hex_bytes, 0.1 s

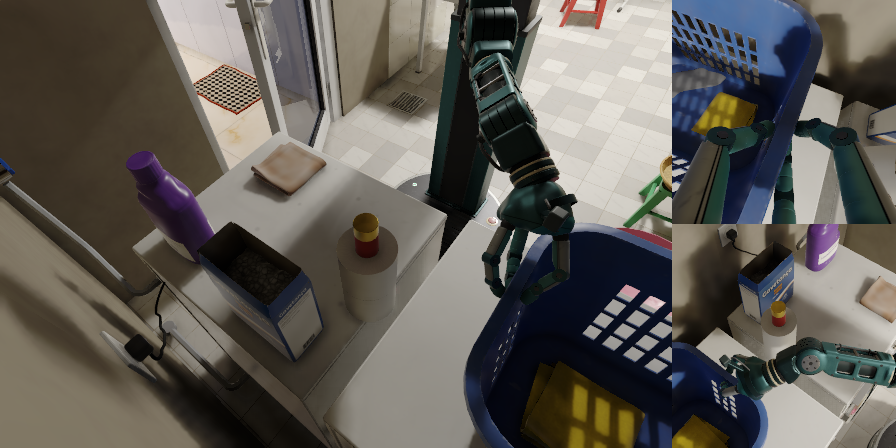R 209 535 277, -25 73 -64, -74 27 61, 11, tips 0 -21 152, 17 10 151, -1 0 148. Camera 782, -7 79 61, 100 9 0

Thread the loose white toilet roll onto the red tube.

81484E7F4800800800FFD800800800800800800800800800
